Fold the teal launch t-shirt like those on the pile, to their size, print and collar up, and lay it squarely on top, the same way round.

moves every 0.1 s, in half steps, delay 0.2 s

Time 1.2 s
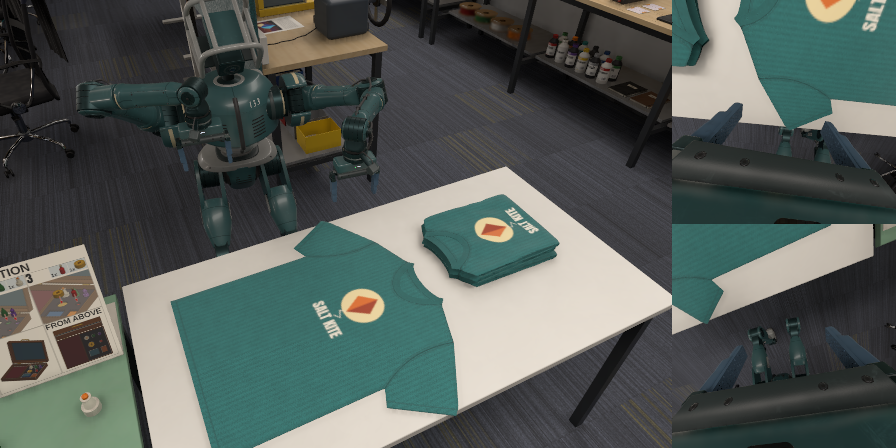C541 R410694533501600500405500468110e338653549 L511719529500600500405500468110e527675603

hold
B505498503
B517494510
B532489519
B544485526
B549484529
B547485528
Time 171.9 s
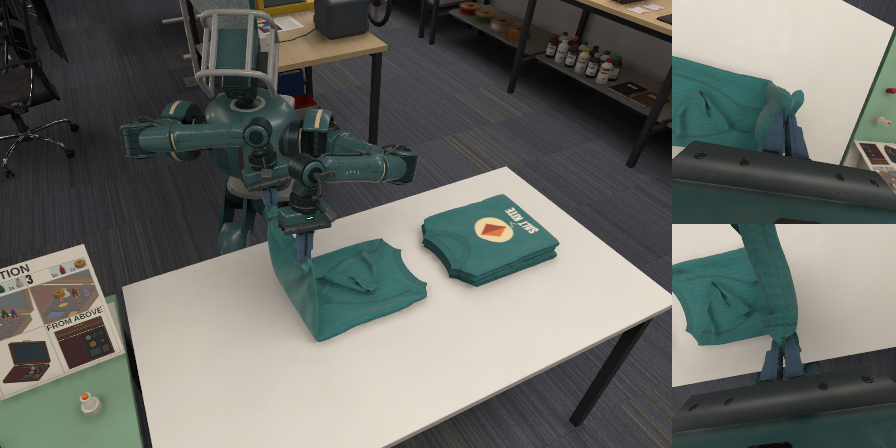C541 R458705495509598481410500457005e378660511 L480702449494596474411483457006e539676506

R469500486 L470500484 B491513501
R469500486 L470500484 B490513501
R469500486 L467498485 B490514500
R470500484 L469498486 B490514500
R468500483 L468500483 B490514500
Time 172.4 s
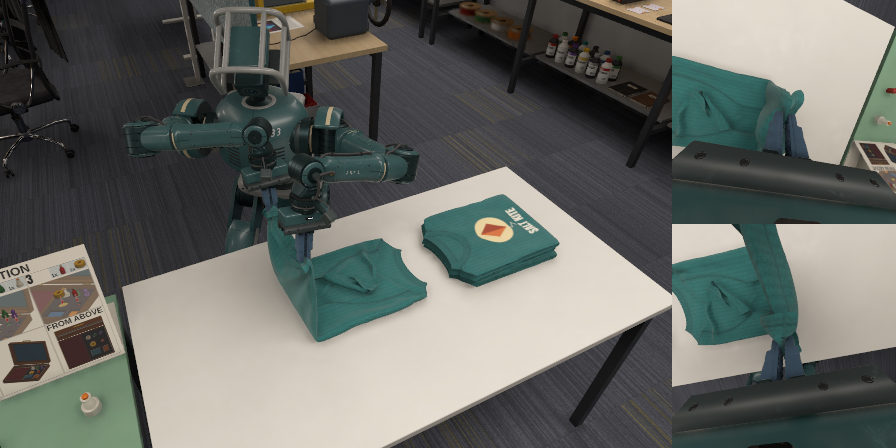C541 R458705495509598481410500457005e379661515 L480702449494596474411483457006e540675506

R467498485 L468500483 B490514500
R467498485 L467500485 B490514500
R467500485 L469500486 B490514501
R467500485 L468500483 B490514501
R469500486 L468500483 B490514500
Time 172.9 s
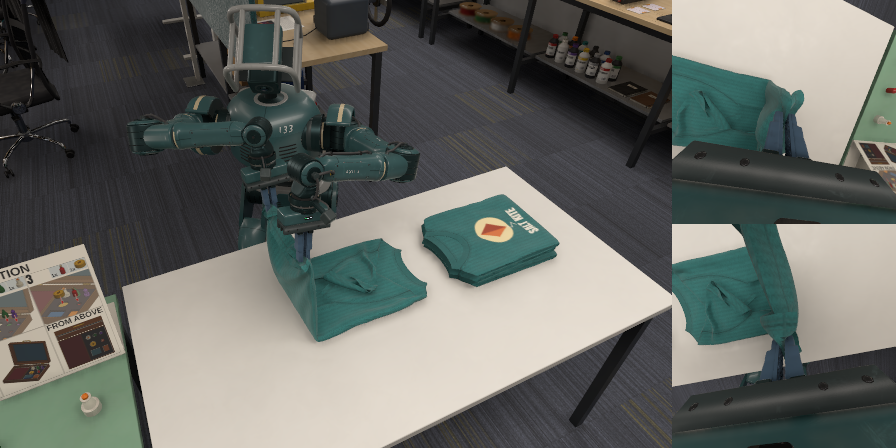C541 R457705495509598481410500457005e379663520 L480702449494596474411483457006e540674506

R470500484 L467500485 B490514500
R470500484 L469500486e470488493 B490514500
R470500484 L470500484e470490493 B491514500
R469500486 L470498484499500502500 B491514500
R469500486 L469500486 B491513500
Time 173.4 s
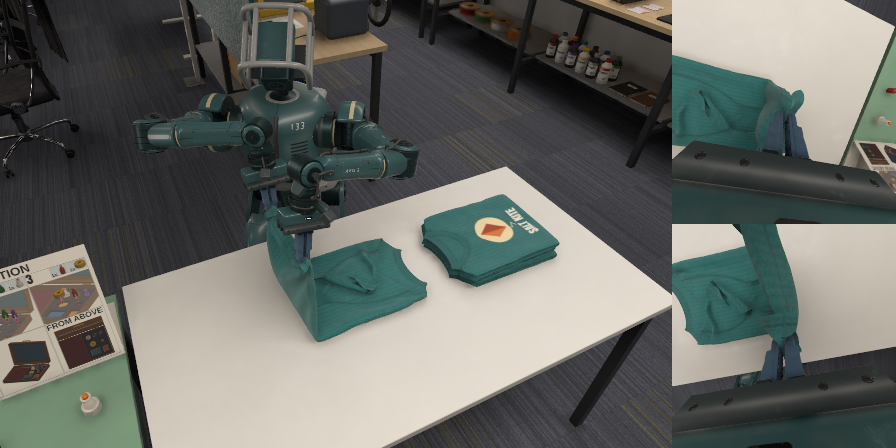C541 R457705495509598481410500457005e381664525 L480702449494596474411483457006e539672508

R471500487 L471500487 B490513500
R471498487 L471498487 B491512501
R474500486 L474500486 B491512501
R474500486 L474500486 B492512500
R475500487e485498508 L474500489 B492511500
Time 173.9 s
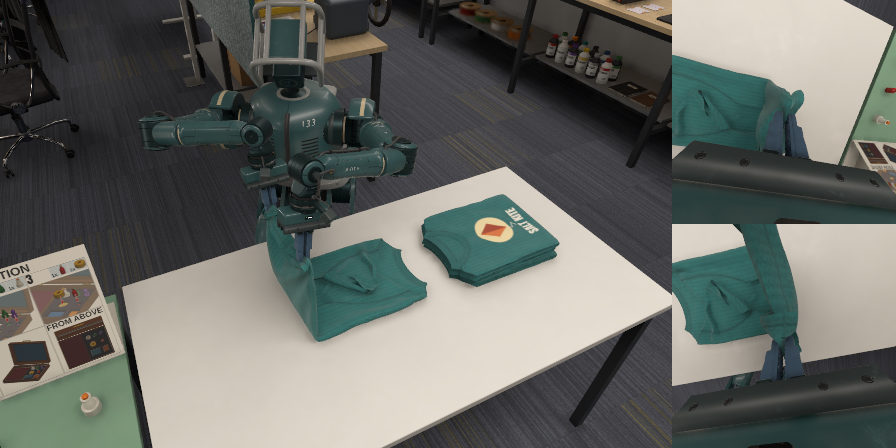C541 R457705495509598481410500457005e383666530 L479702449493596474411483457006e538672510

R477498488 L476500489 B493510500
R476498489 L477500488 B493510500
R478500490 L479500489 B493510500
R481500490 L481500490 B493509500
R482500491 L482500491 B494508500
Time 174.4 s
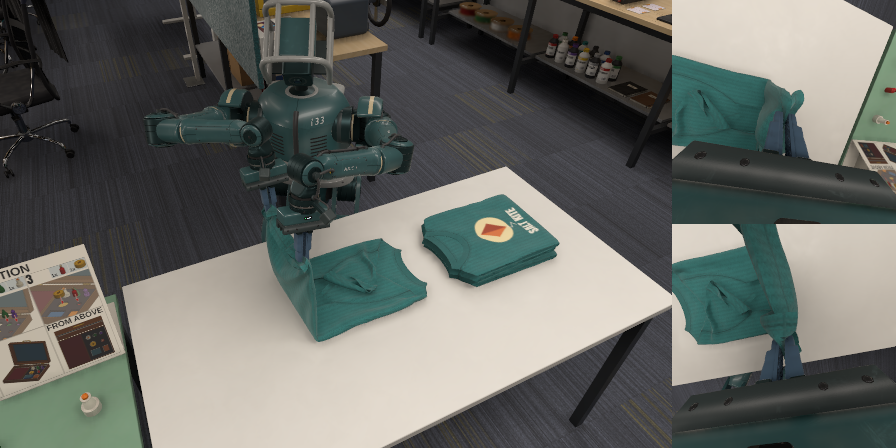C541 R457705495509598481410500457005e384667535 L479702449493596474411483457006e536672512

R481502492 L482500491 B495508500
R484500491 L484500491 B495508500
R486500492 L486500492 B495507500
R487500495 L488498493 B496505501
R487500495 L487500495 B497505501
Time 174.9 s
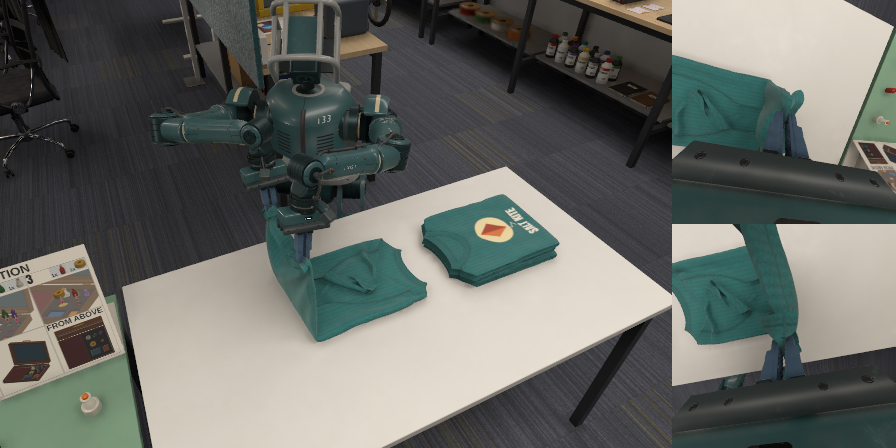C541 R457705495509598481410500457005e386668539 L479702449493596474411482457006e534671514

R489500494 L489500494 B497504500
R494500494 L493500496 B497504500
R495498497 L492498498 B498503500
R496500498 L495500497 B499502500
R496500498 L497500496
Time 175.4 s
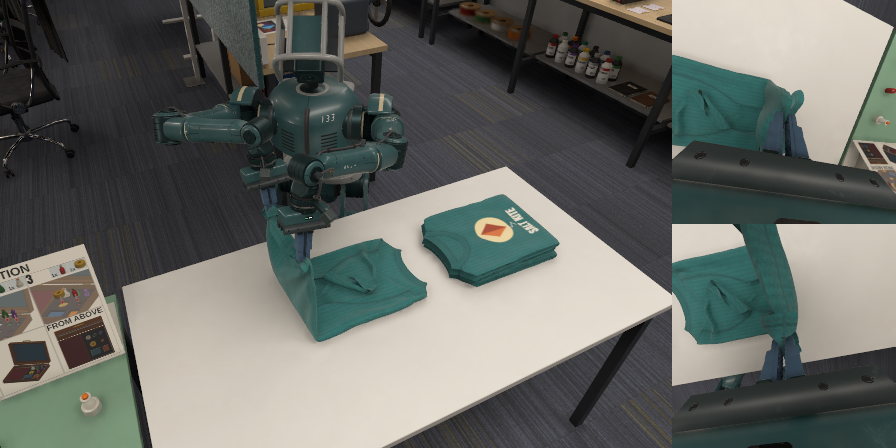C541 R457705495509598481410500456005e387668540 L479702449494596474411483457006e533671515

B499501500
hold
hold
hold
hold
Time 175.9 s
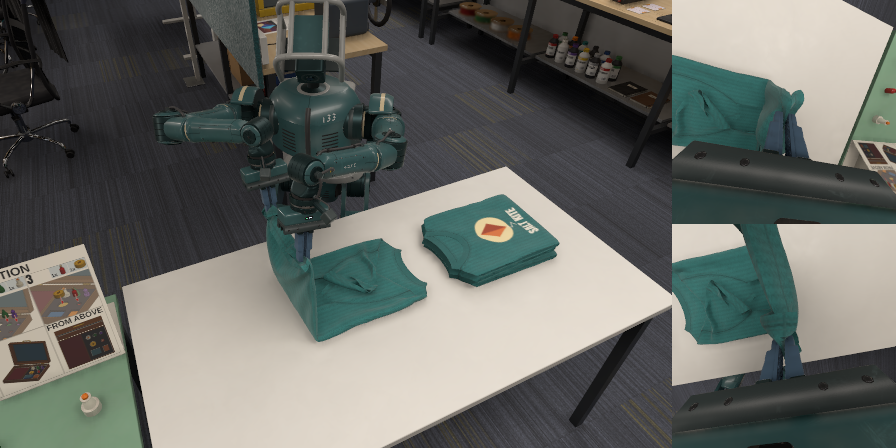C541 R457705495509598481410500457005e388668541 L480702449493596474411482457006e533671516

hold
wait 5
R513502505 L513502505
R527504510502500501500 L527504512
R535504512 L537506515502500501500
R534506514 L535506514
